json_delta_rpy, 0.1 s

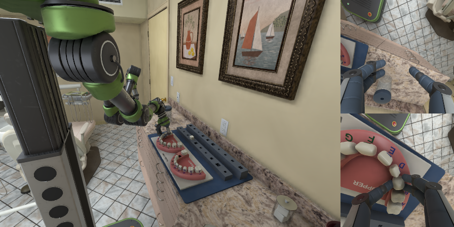R 446 262 63, 0 11 -99, -57 82 9, 15, tips 0 -15 143, 12 17 145, -12 17 145. L 301 553 269, 6 9 -99, -31 95 7, 50, tips 0 34 146, 12 -33 146, -12 -33 146. Base. Camera 108 -679 634, 35 86 -37, 93 -38 1

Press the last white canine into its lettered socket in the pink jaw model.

{"right": {"position": {"x": 0.2, "y": -0.1, "z": 3.0}, "grip": 0.00, "thumb": {"thumb_x": 0.0, "thumb_y": -5.5, "thumb_z": 3.0}, "index": {"index_x": 0.0, "index_y": 4.3, "index_z": 2.2}, "middle": {"middle_x": 0.0, "middle_y": 4.2, "middle_z": 1.8}}, "left": {"grip": 0.39}}
